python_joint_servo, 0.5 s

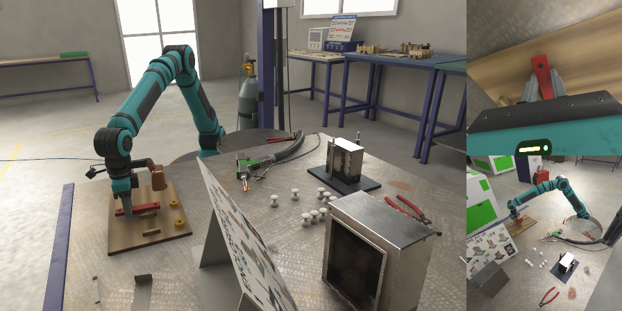R joints 29 32 79 0 69 -118, 835 -434 36, 0 0 -100, -100 2 0, 25. Camera 1716 -324 562, -88 24 -40, 28 96 -5
arm.servo_j([0.512, 0.562, 1.374, 0.002, 1.202, -2.060])
arm.gripper.move(0.025)

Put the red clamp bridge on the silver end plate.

arm.servo_j([0.404, 0.454, 1.407, 0.002, 1.276, -1.972])
arm.gripper.move(0.000)
